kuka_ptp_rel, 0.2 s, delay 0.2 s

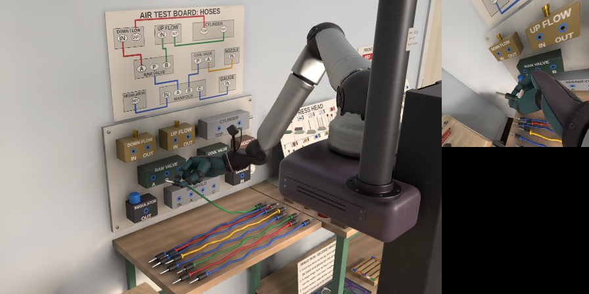R joints 39 79 30 102 -83 -42 72, 534 122 1070, -2 91 -42, 100 3 0, 2, tips 15 34 124, 16 58 126, 7 45 63, -10 43 56, -22 42 51. Torso joints 965. Base. Camera -405 790 1604, 71 -61 -35, -66 -75 0

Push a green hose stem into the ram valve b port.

PTP_REL {A1 -0.86, A2 -1.18, A3 -0.20, A4 4.75, A5 17.53, A6 -2.46, A7 -13.55}
GRIP(0.5)
SET_thumb({thumb_x -0.6, thumb_y -7.5, thumb_z 2.1})
SET_index({index_x -1.6, index_y 7.8, index_z 3.1})
